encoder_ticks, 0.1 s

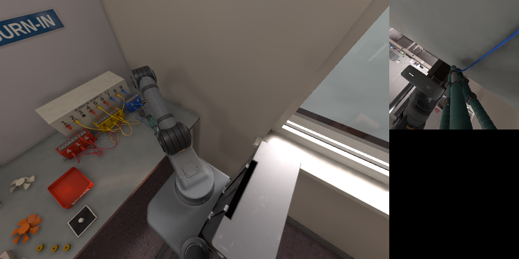R joints 26 -2 63 81 -30 110 -121, 394 -123 39, -70 42 -58, 49 -30 -82, 14. Torso joints 702. Base. Camera -18 110 726, 33 -47 -82, -82 -58 0
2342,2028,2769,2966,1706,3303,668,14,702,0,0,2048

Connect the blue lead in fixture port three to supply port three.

2348,2040,2721,2965,1725,3361,690,1,702,0,0,2048
